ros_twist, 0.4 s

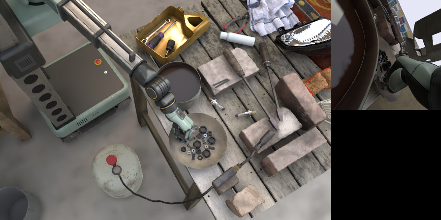R 177 -853 924, -37 -33 -87, 52 -85 10, 0, tips 15 38 124, 16 57 126, 6 44 75, -10 40 67. Camera -105 -1120 2093, 24 31 -92, 81 -59 1

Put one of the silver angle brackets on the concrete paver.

twist: {linear: {x: -0.001, y: 0.000, z: 0.022}, angular: {x: 0.00, y: 0.00, z: 0.00}}
gripper: {position: 0.000}
thumb: {thumb_x: 0.002, thumb_y: 0.014, thumb_z: -0.007}
index: {index_x: 0.004, index_y: -0.019, index_z: -0.007}
middle: {middle_x: -0.002, middle_y: 0.000, middle_z: -0.003}
ring: {ring_x: 0.000, ring_y: 0.002, ring_z: -0.003}
